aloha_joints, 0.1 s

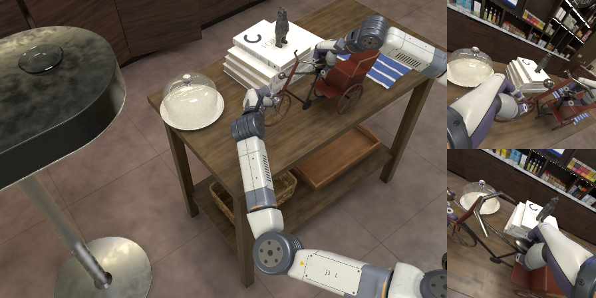R joints 84 25 -60 67 58 -73 42, 749 -124 206, 7 25 -97, 100 -2 7, 0, tips 15 35 124, 19 53 125, 5 43 117, -12 48 122, -28 50 110. L joints 69 27 -49 67 88 -46 44, 747 58 206, 0 -89 -45, -100 -1 0, 0, tips 15 -36 125, 16 -54 126, 6 -45 64, -10 -42 58, -22 -41 52. Torso joints 645. Base. Camera 68 659 1064, 55 -33 -77, -58 -81 -7
[1.205, 0.473, -0.856, 1.173, 1.533, -0.796, 0.771, 0.00, 0.015, -0.036, 0.125, 0.016, -0.054, 0.126, 0.006, -0.045, 0.064, -0.010, -0.042, 0.058, -0.022, -0.041, 0.052, 1.473, 0.432, -1.050, 1.175, 1.015, -1.270, 0.739, 0.00, 0.015, 0.035, 0.124, 0.019, 0.053, 0.125, 0.005, 0.043, 0.117, -0.012, 0.048, 0.122, -0.028, 0.050, 0.110, 0.645, 0.000, 0.000, 0.000]

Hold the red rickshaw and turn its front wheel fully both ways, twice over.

[1.205, 0.473, -0.855, 1.171, 1.536, -0.797, 0.766, 0.00, 0.015, -0.032, 0.125, 0.015, -0.058, 0.126, 0.007, -0.045, 0.064, -0.010, -0.041, 0.058, -0.021, -0.041, 0.052, 1.468, 0.436, -1.051, 1.185, 1.005, -1.258, 0.745, 0.00, 0.014, 0.059, 0.114, 0.019, 0.039, 0.120, 0.005, 0.042, 0.117, -0.012, 0.048, 0.122, -0.028, 0.050, 0.110, 0.645, 0.000, 0.000, 0.000]
